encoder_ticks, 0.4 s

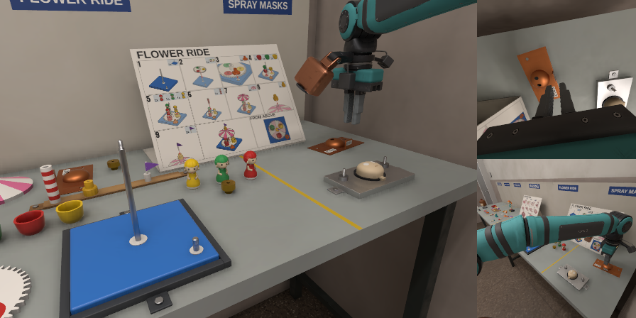R joints 19 28 70 0 82 -116, 885 -282 83, 0 0 -100, -99 -13 0, 14. Camera 347 283 263, 85 -39 -36, -43 -90 -3
2264,2365,2846,2050,2978,724,14

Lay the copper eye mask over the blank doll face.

2265,2376,2865,2050,2947,685,14
